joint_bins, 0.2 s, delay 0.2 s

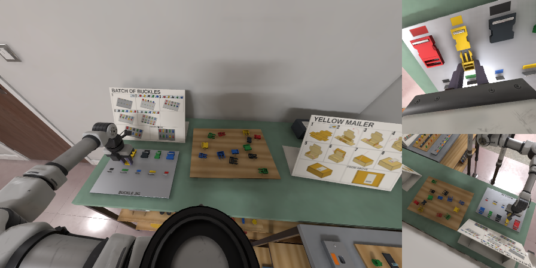R joints -90 95 103 96 87 77 0, 623 367 27, -2 0 -100, -8 -100 0, 25. Torso joints 632. Base. Camera 250 -2 624, 69 -1 -73, -2 -100 0

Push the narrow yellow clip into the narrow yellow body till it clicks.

133 127 128 123 127 129 129 1 128 128 128 128
